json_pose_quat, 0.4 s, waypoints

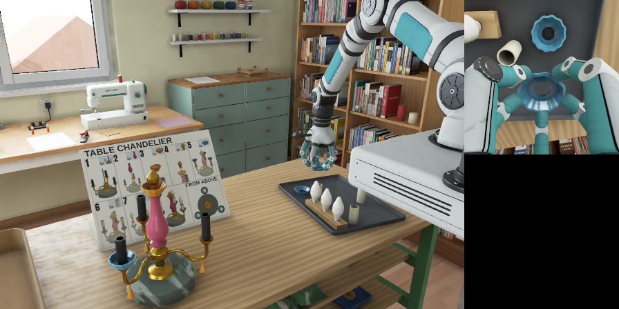R 650 -157 117, 1 0 -100, 43 -90 1, 50, tips 0 -33 146, 32 -11 146, 19 27 146, -20 27 146, -32 -11 146. Base. Camera -332 749 628, 82 -46 -34, -49 -87 -1
{"arm": {"position": [0.650, -0.157, 0.117], "rotation": [0.002, 0.976, 0.220, 0.002], "gripper": 0.050, "thumb": [0.000, -0.033, 0.146], "index": [0.032, -0.011, 0.146], "middle": [0.019, 0.027, 0.146], "ring": [-0.020, 0.027, 0.146], "little": [-0.032, -0.011, 0.146]}, "base": [0.000, 0.000, 0.000]}

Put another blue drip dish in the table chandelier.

{"arm": {"position": [0.632, -0.015, 0.153], "rotation": [-0.001, 0.968, 0.250, 0.002], "gripper": 0.036, "thumb": [0.000, -0.020, 0.140], "index": [0.012, -0.004, 0.137], "middle": [0.007, 0.009, 0.137], "ring": [-0.007, 0.008, 0.137], "little": [-0.011, -0.004, 0.137]}, "base": [0.000, 0.000, -0.001]}
